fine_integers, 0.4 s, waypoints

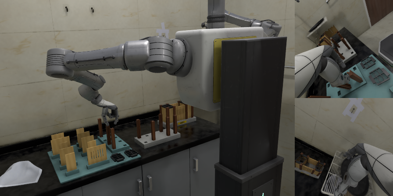R 634 -479 533, 0 0 -100, 99 -14 0, 104, tips 9 -10 133, 25 112 135, 7 113 135, -11 113 131. L 597 237 185, 0 0 -100, 0 100 0, 15, tips 15 -29 134, 16 -73 136, 7 -47 80, -11 -43 71. Base. Camera -608 692 647, 84 -48 -25, -51 -86 -5
63396,-47937,53284,23706,20586,39,10370,876,-997,13307,2489,11224,13492,652,11268,13534,-1137,11308,13135,59720,23750,18532,18,31413,-14,1512,1499,-2874,13391,1614,-7349,13555,696,-4663,7978,-1119,-4317,7085,0,0,0

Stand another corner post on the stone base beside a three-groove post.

63398,-47967,53266,23707,20588,45,10370,877,-993,13309,2491,11221,13493,654,11266,13535,-1140,11305,13136,59688,23636,17211,21,31421,45,1509,1485,-2886,13391,1598,-7304,13546,689,-4679,8007,-1121,-4314,7091,6,3,2
